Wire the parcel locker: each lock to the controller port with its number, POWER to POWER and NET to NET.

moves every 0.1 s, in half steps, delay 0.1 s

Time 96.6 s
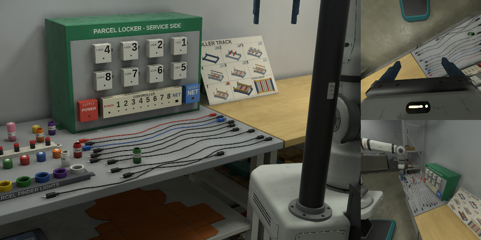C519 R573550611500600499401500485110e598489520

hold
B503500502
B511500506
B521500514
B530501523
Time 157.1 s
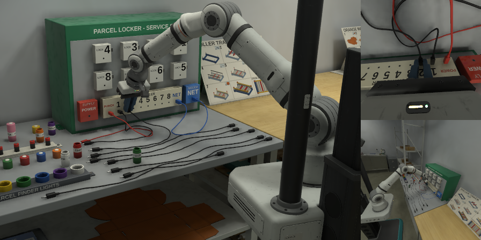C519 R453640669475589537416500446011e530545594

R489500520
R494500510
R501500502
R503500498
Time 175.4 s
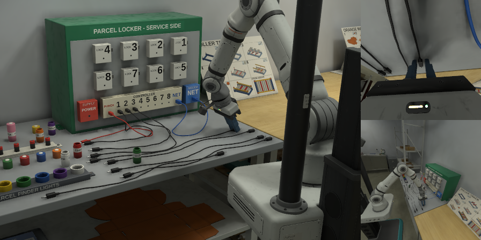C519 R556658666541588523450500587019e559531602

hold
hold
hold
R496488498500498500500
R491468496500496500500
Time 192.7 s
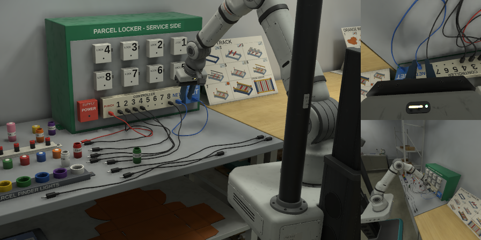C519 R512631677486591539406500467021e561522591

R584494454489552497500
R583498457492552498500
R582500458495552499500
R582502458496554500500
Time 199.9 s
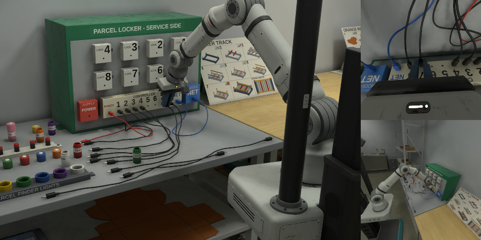C519 R488641688475589538416500445011e548537603

hold
R495498507
R492498514
R489498518
R489498518
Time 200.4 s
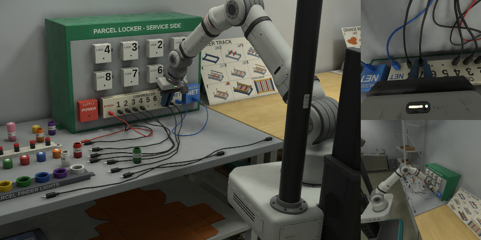C519 R487641690475589538416500446011e548538604

R491498517
hold
hold
hold
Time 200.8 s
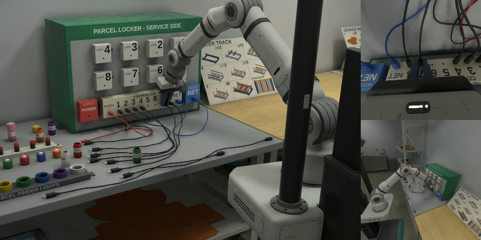C519 R486641690475589537416500445011e547539604

R492498514
R490498515
R495498507
R502498499
R502498496
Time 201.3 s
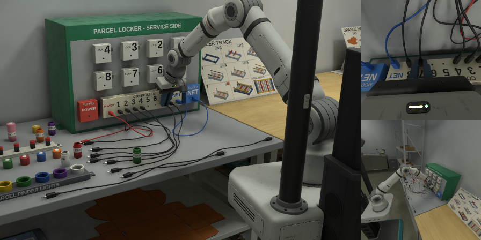C519 R486641690475589538416500445011e548539604

hold
R502498496
hold
R502498499
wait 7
R500498500500500500510
hold
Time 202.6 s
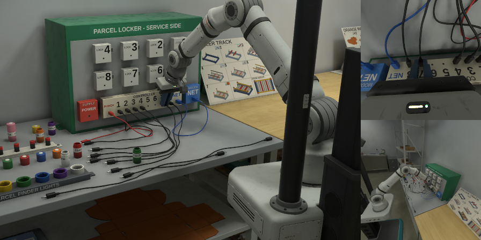C519 R486641690474589539416500445011e548539604

hold
hold
hold
R506488490
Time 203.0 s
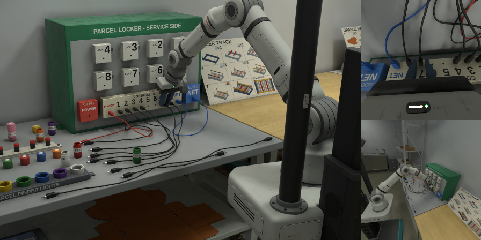C519 R486641691474589539416500445021e548538604

R516470475500502500500
R529458451500506500500
R542456428499512498500
R552466410494524497500
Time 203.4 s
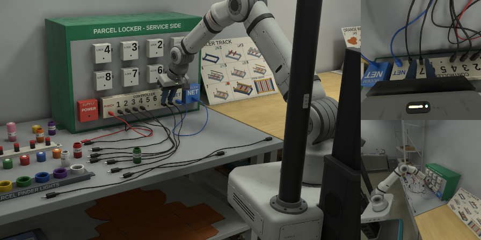C519 R491635684476589539415500448021e552529596

R559476402491536496500
R558486400488546495500
R554490405488552495500
R551496408489554497500
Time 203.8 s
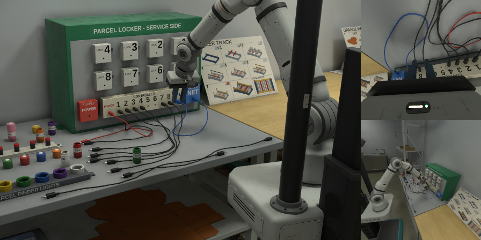C519 R502630664488591539404499473021e558519582

R551500408492556498500
R549502409495556499500
R549506412497556499500
R550510414499558498500
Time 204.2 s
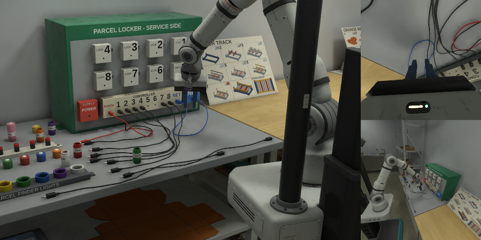C519 R513630645504593536401500512021e561513573

R547514413502558499500
R545516414503556498500
R547520413505556497500
R548528415506556494500
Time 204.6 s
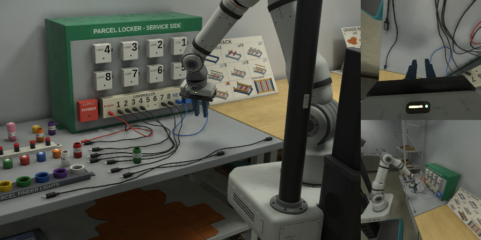C519 R523633627519592533413500550021e562511566

R546534416508554493500
R541542426507548492500
R534548439505540493500
R524550458502528496500
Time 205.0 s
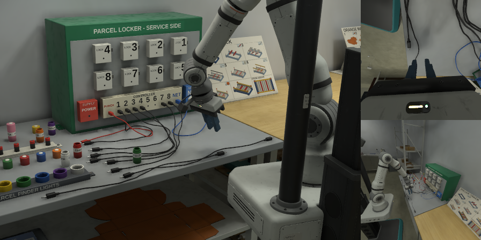C519 R533640611535589529437500578021e557513565

R512544477501516497500
R506528490
R501512497500502500500
hold
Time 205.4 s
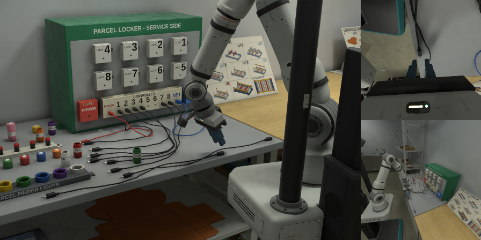C519 R535648607540588526445500584021e552515567

R500500500
hold
R500512500
R502528499
